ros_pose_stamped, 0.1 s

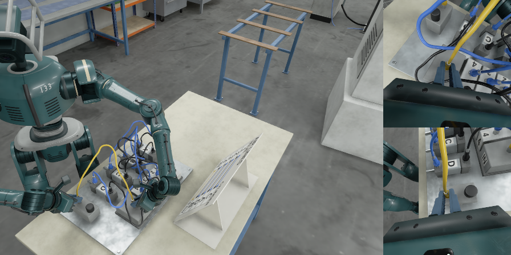R 397 69 92, -39 52 -76, 79 61 1, 12. L 496 268 93, -42 -49 -76, -77 64 1, 11. Base. Camera 1129 152 1038, -67 35 -66, 41 91 6
right_pose: {position: {x: 0.3969, y: 0.0688, z: 0.0921}, orientation: {x: -0.414, y: -0.841, z: -0.157, w: 0.311}}
right_gripper: {position: 0.0117}
left_pose: {position: {x: 0.4961, y: 0.2678, z: 0.0928}, orientation: {x: 0.398, y: -0.850, z: 0.144, w: 0.314}}
left_gripper: {position: 0.0113}
base: {forward: 0.0000, left: 0.0000, turn_left: 0.000}

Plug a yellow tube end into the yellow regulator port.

right_pose: {position: {x: 0.3979, y: 0.0689, z: 0.0931}, orientation: {x: -0.414, y: -0.841, z: -0.157, w: 0.311}}
right_gripper: {position: 0.0257}
left_pose: {position: {x: 0.4962, y: 0.2679, z: 0.0927}, orientation: {x: 0.398, y: -0.850, z: 0.143, w: 0.314}}
left_gripper: {position: 0.0263}
base: {forward: 0.0001, left: -0.0001, turn_left: 0.000}
